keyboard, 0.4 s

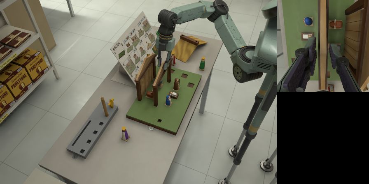R 68 891 987, -9 98 -19, -90 0 44, 24. Base. Camera 1142, -5 74 67, 100 7 0

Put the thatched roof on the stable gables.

> d21 r12 w44 i3 q7 j2
